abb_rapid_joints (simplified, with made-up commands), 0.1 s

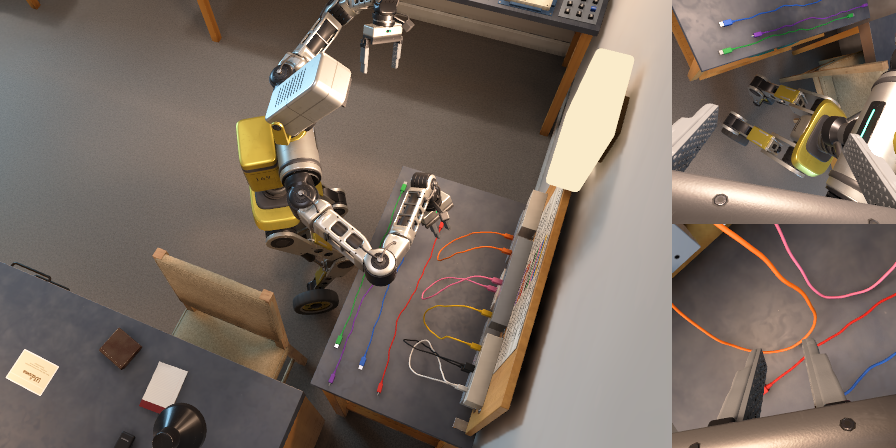R joints 94 58 -95 116 67 -98 116, 449 -304 174, 26 -36 -90, -85 -52 -4, 33. L joints 106 43 -56 94 137 -106 14, 337 130 464, -20 -53 -82, -84 -34 43, 110. Torso joints 386. Base. Camera 133 -1011 1823, 0 43 -90, 98 -15 -8
T_ROB_R: MoveAbsJ [94.1,57.8,-94.5,115.9,67.2,-97.7,115.7], v10, fine, tool0;
T_ROB_R: g_MoveTo 32.8;
T_ROB_L: MoveAbsJ [106.3,43.3,-56.1,93.6,136.5,-106.5,13.6], v10, fine, tool0;
T_ROB_L: g_MoveTo 110.0;
Set_torso [386.1];
Set_base [0.0,0.0,0.0];

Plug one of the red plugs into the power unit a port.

T_ROB_R: MoveAbsJ [93.9,69.5,-92.5,125.0,70.6,-100.1,119.5], v500, fine, tool0;
T_ROB_L: MoveAbsJ [106.3,43.3,-56.1,93.7,136.5,-106.5,13.6], v10, fine, tool0;
Set_base [0.2,-0.1,0.0];
